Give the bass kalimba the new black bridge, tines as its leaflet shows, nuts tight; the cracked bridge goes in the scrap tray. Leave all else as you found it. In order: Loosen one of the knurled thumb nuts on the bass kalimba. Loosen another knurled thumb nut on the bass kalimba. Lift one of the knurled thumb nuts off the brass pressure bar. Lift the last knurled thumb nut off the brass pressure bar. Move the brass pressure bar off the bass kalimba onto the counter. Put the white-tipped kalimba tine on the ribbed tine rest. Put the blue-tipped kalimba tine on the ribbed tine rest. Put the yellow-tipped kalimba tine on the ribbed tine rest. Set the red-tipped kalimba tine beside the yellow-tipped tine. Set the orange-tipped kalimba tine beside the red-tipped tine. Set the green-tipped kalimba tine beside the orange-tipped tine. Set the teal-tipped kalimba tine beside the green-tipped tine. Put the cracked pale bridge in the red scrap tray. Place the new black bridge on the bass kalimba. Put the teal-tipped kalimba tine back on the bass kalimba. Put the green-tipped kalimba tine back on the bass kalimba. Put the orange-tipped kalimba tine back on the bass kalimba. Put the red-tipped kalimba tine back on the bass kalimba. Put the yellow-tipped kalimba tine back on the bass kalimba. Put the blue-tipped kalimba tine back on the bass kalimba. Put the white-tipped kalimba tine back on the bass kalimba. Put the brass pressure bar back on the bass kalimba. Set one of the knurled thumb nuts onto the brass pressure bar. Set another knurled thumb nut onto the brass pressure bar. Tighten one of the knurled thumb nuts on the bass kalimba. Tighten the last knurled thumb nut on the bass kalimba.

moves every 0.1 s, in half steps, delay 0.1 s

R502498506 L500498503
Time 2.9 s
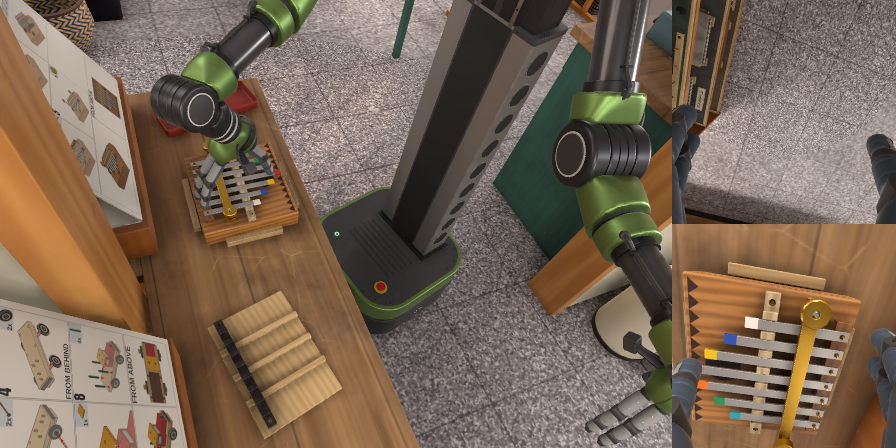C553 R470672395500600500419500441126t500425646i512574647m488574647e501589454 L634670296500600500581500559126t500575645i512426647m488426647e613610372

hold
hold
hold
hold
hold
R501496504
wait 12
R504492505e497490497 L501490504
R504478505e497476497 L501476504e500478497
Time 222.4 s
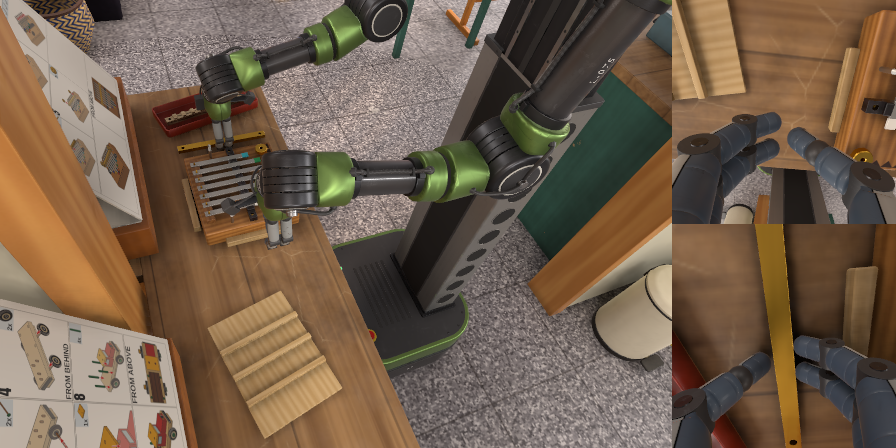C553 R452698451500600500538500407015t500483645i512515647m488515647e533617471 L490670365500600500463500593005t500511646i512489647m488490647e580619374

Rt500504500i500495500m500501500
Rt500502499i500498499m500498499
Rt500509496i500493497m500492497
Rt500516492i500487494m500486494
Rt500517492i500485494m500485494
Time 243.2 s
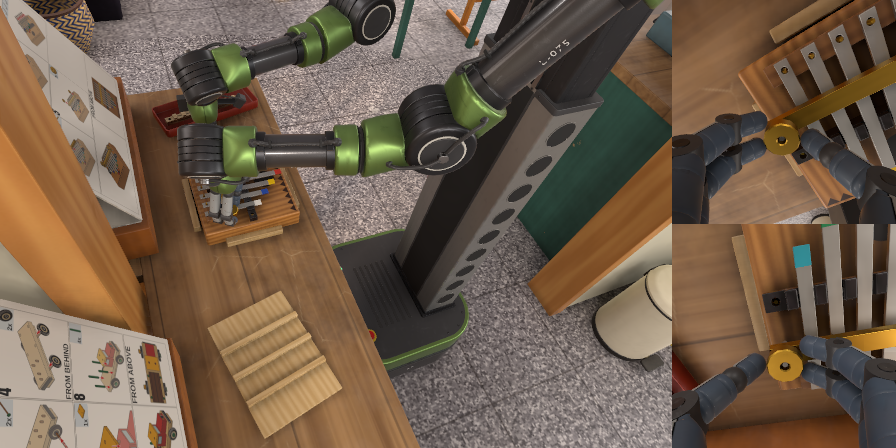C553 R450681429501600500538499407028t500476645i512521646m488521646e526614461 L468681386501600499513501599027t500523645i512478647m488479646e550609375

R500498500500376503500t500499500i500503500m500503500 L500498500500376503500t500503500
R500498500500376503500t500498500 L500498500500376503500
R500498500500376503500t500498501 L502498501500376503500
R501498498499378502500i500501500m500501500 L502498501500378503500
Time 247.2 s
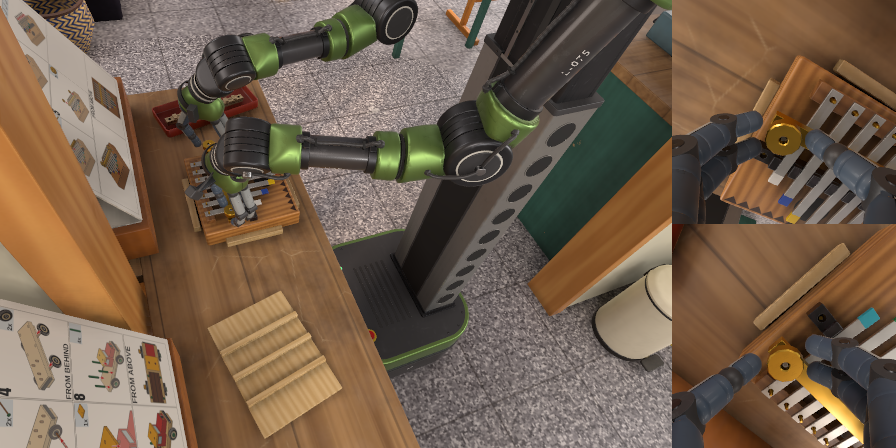C553 R450681429501600501600499492034t500474645i512525646m488525646e540619472 L468681385501600500417501556032t500525645i512476646m488476646e568617377

R500496500498420503500i500489500 L499498502500420503500t500499500i500501500m500501500
R497498500498466503500t500501500i500499500m500499500 L502498501500466503500t500495498i500504499m500504499
R500500500499512502500t500503498i500498498m500499499 L502498501499512502500t500491497i500505498m500505498
R502500501500558500500t500507496i500494497m500495497 L502498501500558500500t500486495i500510497m500510497
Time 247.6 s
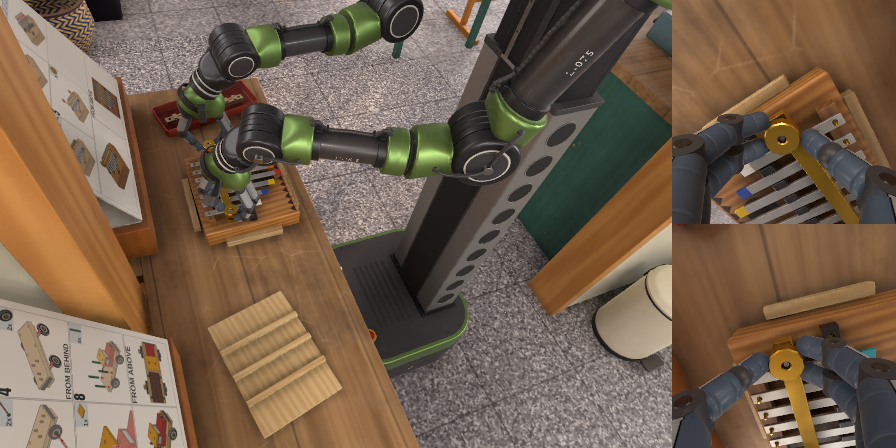C553 R450681429500600500598500521023t500480645i512519647m488520646e542619474 L468681385500600500405500531021t500520644i512481646m488482646e571617378

R502500501500592500500t500510496i500491497m500492497 L502498501500592500500t500488496i500510497
R502498501502612501500 L503498500500612500500
R502496501502620501500t500510497i500492498m500492498 L504498501502620501500
R502496501502624501500 L504498501502624501500
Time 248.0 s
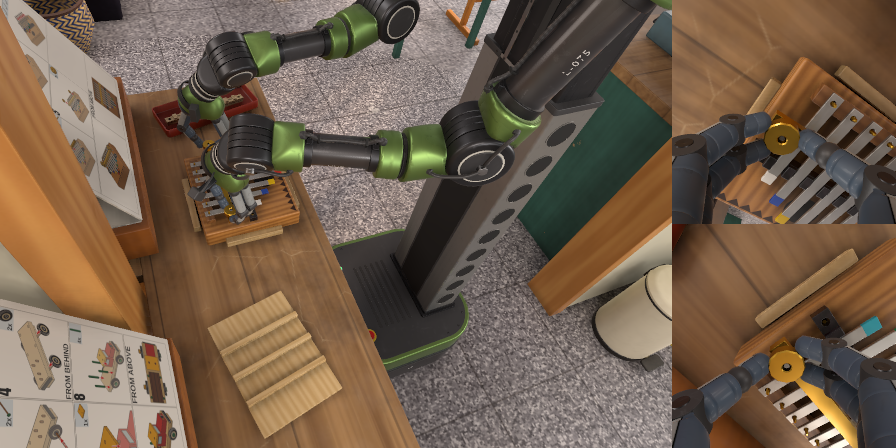C553 R450681429501600500597499477019t500481644i512517646m488519646e540619472 L468681386501600499427501568019t500519644i512482646m488483645e568616377

R502496501502624501500m500492498 L503498502503624500500
R502498501502624501500 L502498501503624500500
R502498501503624500500 L502498501503624500500
R502498501503624500500 L504498501503624500500
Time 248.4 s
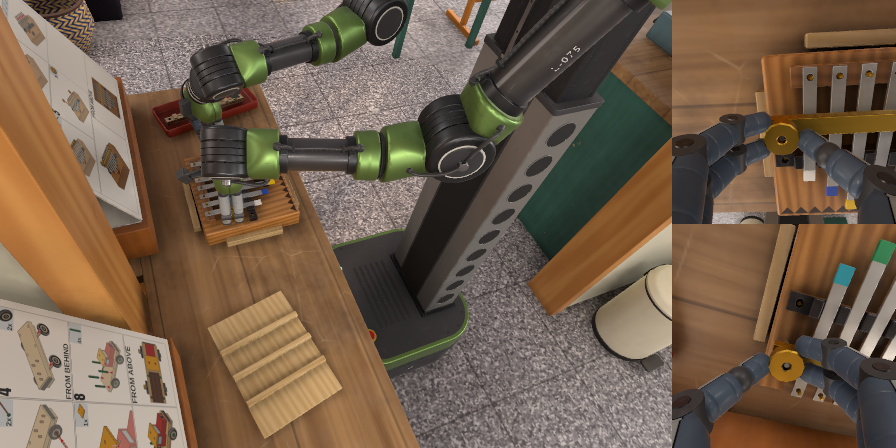C553 R450681429500600499562499422019t500482644i512517646m488519646e533617466 L468681386500600499485501599019t500518644i512482646m488483645e558613375

R502496501503622500500 L504498501501622498500
R502496501503606500500 L503498502501606498500
R502496501503582500500t500507498i500494498m500494498 L503498502501582498500t500492498i500507498m500505499
R502496501501536498500t500502499i500498499m500498499 L503498502501536498500t500497499i500502499m500502499
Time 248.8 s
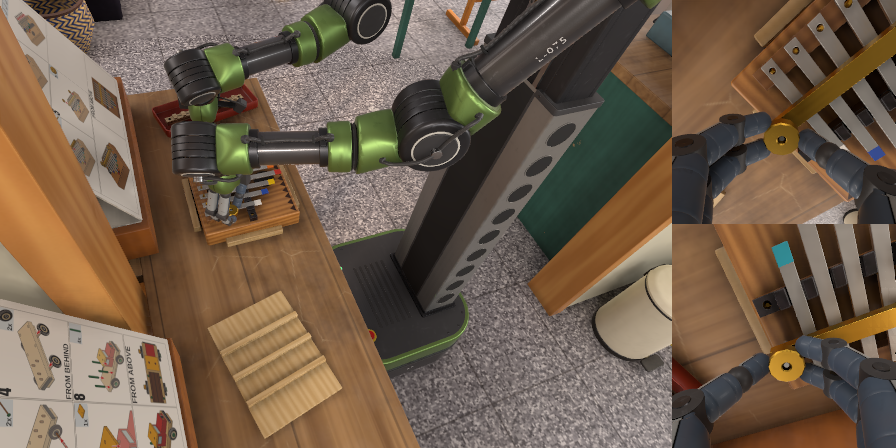C553 R450681429499600500504500400019t500482644i512517646m488518646e523613460 L469681385499600500546501589019t500518644i512482646m488483646e547608375

R502498501501490498500t500499500i500501500m500501500 L503498502501488498500t500501500i500499500m500499500
R502498501498442499500t500498500i500502500m500502500 L502498501498442499500t500502500i500498500m500498500
R500498500500408500500t500497500i500503500m500503500 L502498501498408499500t500504500i500497500m500497500
R500498500500388500500t500496500i500504500m500504500 L502498501500388500500t500504500i500496500m500497500
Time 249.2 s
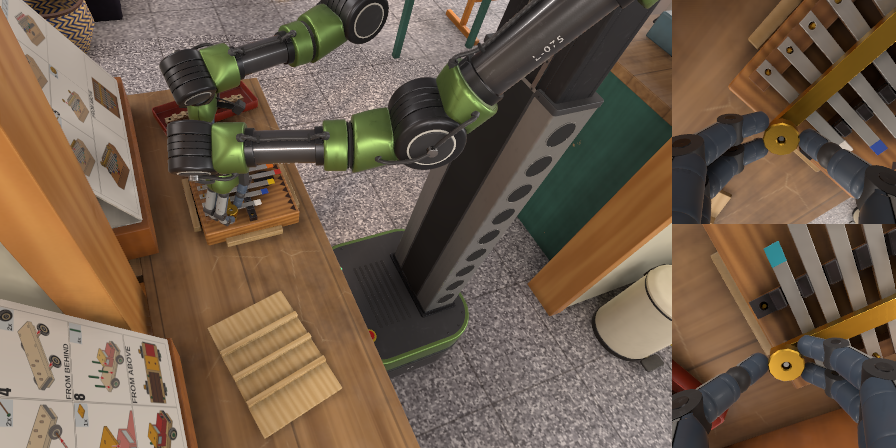C553 R450681429500600500509500400023t500479644i512519646m488520646e522612459 L468681386500600500541500591023t500520644i512480646m488481646e545607375

R502498501500380500500 L502498501500380500500
R502498501500378500500i500504500m500503500 L502498501502378501500t500502500m500497500
R500498500499376502500t500498500i500503500 L500498500502378501500t500502500i500498500m500497500
R500498500500376503500t500498501 L500498500500376503500t500502501
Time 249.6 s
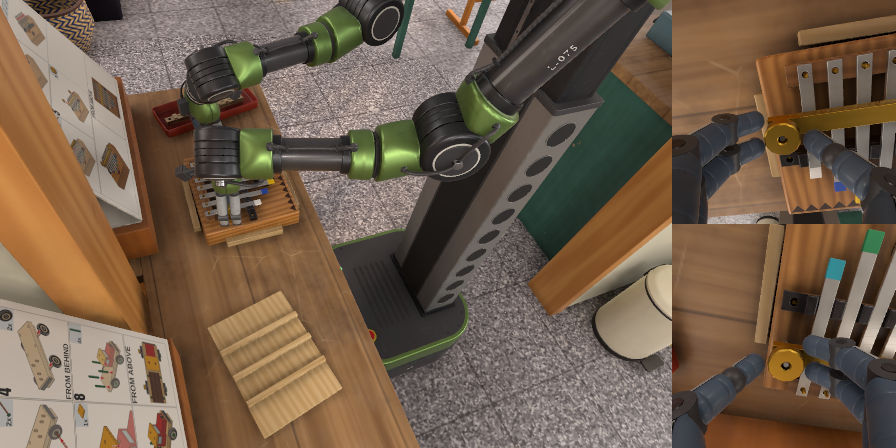C553 R450681429501600500567499426031t500476644i512523646m488524646e531616465 L468681386501600499478501598030t500524644i512476646m488478646e556612375

R500498500500376503500t500498501m500501500 L500498500500376503500t500502501m500498501
R500498500500378503500 L502498501500376503500
R500498500499380502500t500503500i500496500m500497500 L502498501500380503500t500497500i500503500m500503500
R500496500498396503500t500512500i500489500m500489500 L500498503500396503500t500489500i500511500m500511500
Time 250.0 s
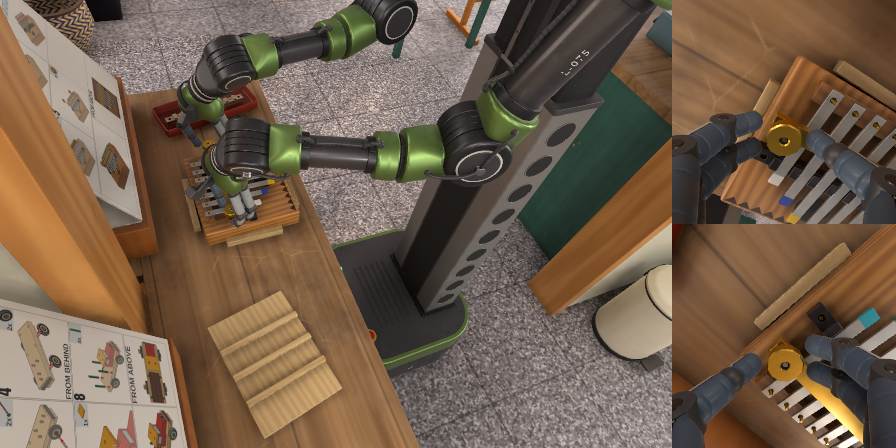C553 R450681429501600501600499492033t500474645i512524646m488524646e540619472 L468681385501600500417501556033t500526645i512475646m488476647e568617377

R500496500498420503500t500511500 L499496502500420503500t500491500i500508500m500508500
R500496500498466503500t500502500i500498500m500499500 L499498502500466503500t500497499i500502499m500503499
R502498501499512502500t500504497i500498498m500498498 L502498501499512502500t500495497i500502498m500503498
R502500501500558500500t500509495i500494497m500494497 L503498500500558500500t500490495i500506497m500507497
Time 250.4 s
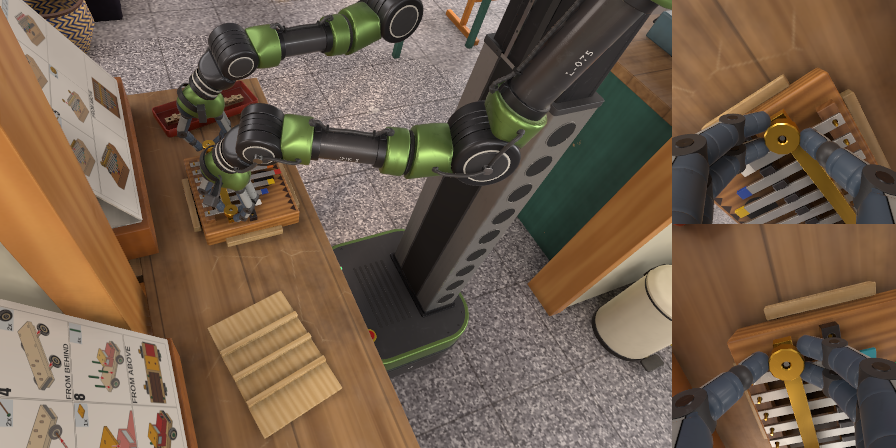C553 R450681429500600500597500523022t500480646i512519647m488519647e542619474 L468681386500600500404500529022t500520646i512481646m488481647e571617378

R502500501500592500500t500511495i500492497m500492497 L504498501500592500500
R503498502500612500500t500511496i500492498m500491498 L504498501500612500500t500489496i500508498m500508498
R503496502502620501500t500509497i500493498m500492498 L503498502502620501500
R503496502502622501500t500510497i500492498 L503496502502624501500
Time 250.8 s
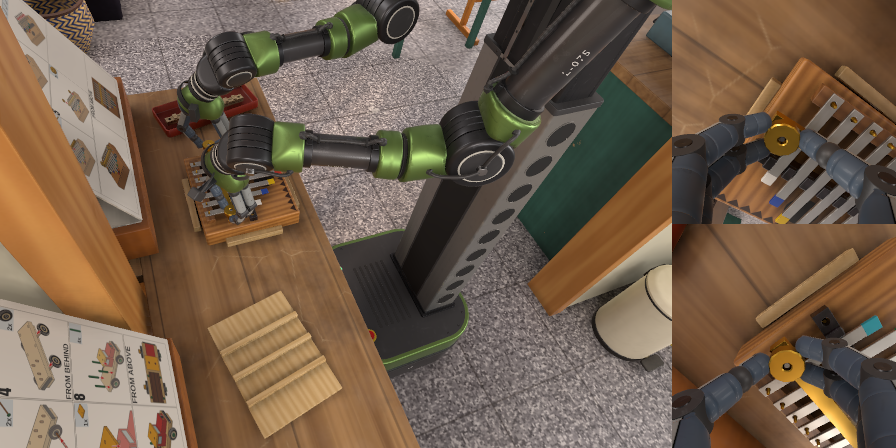C553 R450681429501600499597499477019t500482644i512517646m488518646e540619472 L468681386501600499427501568019t500519644i512482645m488483646e568616377

R502498501503624502500t500509497i500494498m500493498 L503496502503624500500
R502498501503624502500t500507498i500496498m500495498 L504496501503624500500
R502498501502624501500i500496499 L504496501503624500500
R502496501502624501500t500508497i500494498m500494498 L504496501503624500500
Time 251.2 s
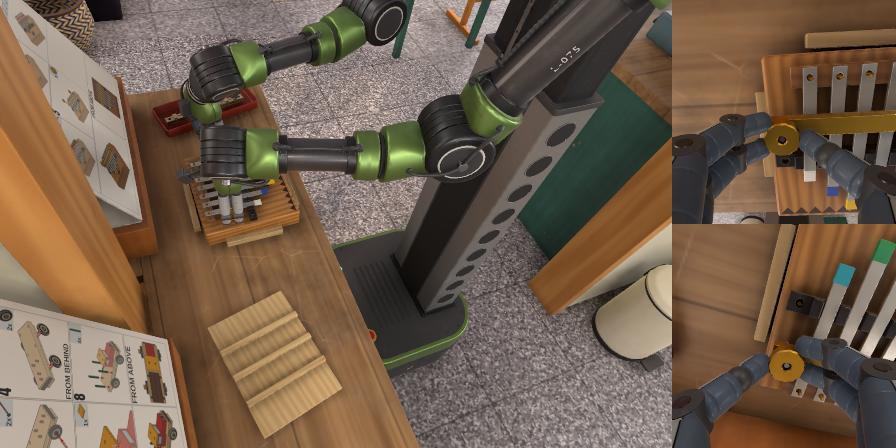C553 R450681429500600500562500421020t500481644i512518646m488519646e533617466 L468681386500600499485501599019t500519644i512482645m488483646e558613375

R503496502501620498500t500509497i500493498m500492498 L504496501503622500500
R502496501501606498500t500510497i500492498m500491498 L504496501501606498500t500492498i500506499m500506498
R502496501501582498500t500508497i500494498m500493498 L504496501501580498500t500495499i500503499m500503499
R502496501501536498500t500502499i500498499m500498499 L503496502501534498500t500498500i500501500m500501500
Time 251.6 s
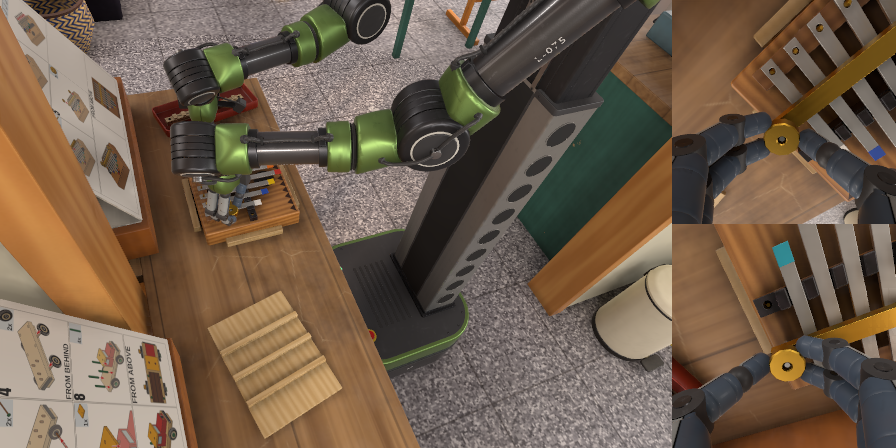C553 R450681429500600500504500400019t500482644i512518646m488519646e523613460 L469681385499600500546501589019t500519644i512482646m488483646e547608375

R502498501500488500500t500499500i500501500m500501500 L503498502501488498500t500501500i500499500m500499500
R500498500500440500500t500498500i500502500m500502500 L502498501500442500500t500502500i500498500m500498500
R500498500500408500500t500496500i500503500m500503500 L502498501500408500500t500503500i500497500m500497500
R500498500500388500500t500496500i500503500m500504500 L502498501500388500500t500504500i500496500m500497500
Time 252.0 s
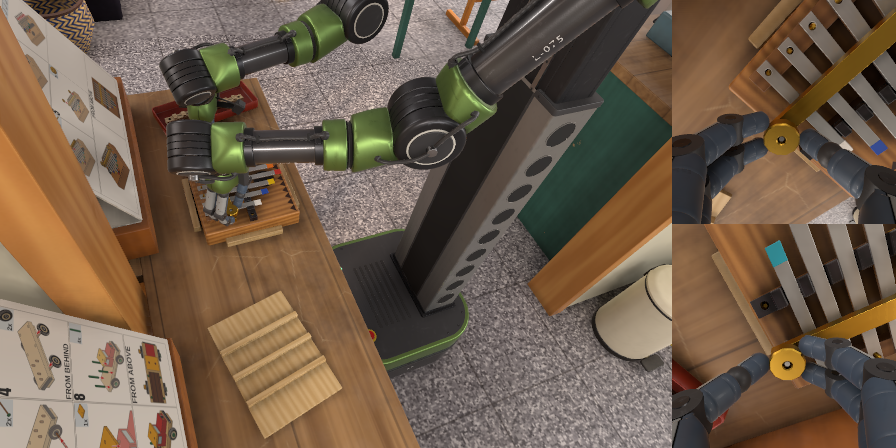C553 R450681429500600500510500400023t500480645i512520646m488520646e522612460 L468681386500600500541500591023t500521645i512480646m488480647e545607375

R502498501500380500500m500503500 L502498501500380500500m500496500
R500498500499378502500t500497500i500503500m500502500 L500498503502378501500t500503500i500497500m500496500
R501498498499376502500m500502500 L500498500500378503500t500502500
R501498498499376502500t500498501i500502500 L500498500500376503500t500502500m500498500
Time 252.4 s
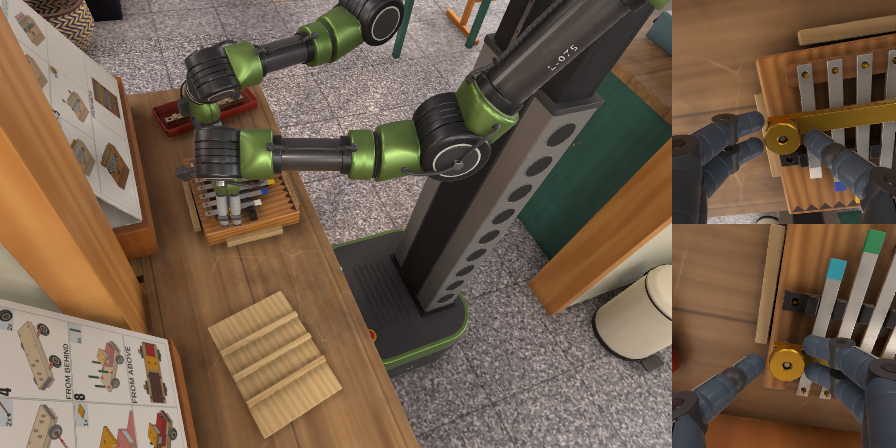C553 R450681429501600500567499426031t500476645i512523646m488524646e531616465 L468681386501600499478501598031t500525645i512476646m488476647e556612375

R500498500499376502500t500498501 L500498500500376503500i500499500
R500498500499378502500i500501500 L502498501500376503500m500499500
R500498500498380503500t500503500i500496500m500497500 L500498500500380503500t500497500i500503500m500504500
R500496500498396503500t500511500i500489500m500489500 L499498502500396503500t500489500i500511500m500511500
